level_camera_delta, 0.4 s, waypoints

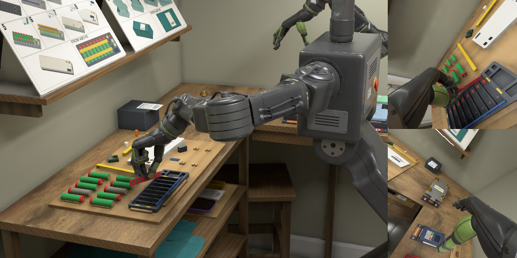R 331 454 2021, 0 100 0, -90 0 43, 96, tips 15 -12 123, 21 106 124, 4 106 125, -13 107 122, -28 104 102. L -149 658 1434, -15 96 -22, 91 5 -42, 0, tips 15 -40 124, 23 -53 125, 6 -53 125, -10 -43 56, -22 -41 51. Base. Camera 721, -1 35 94, 100 3 0

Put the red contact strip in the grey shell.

L498504501502489502500t500491497i500504499m500506497r500500500l500499500
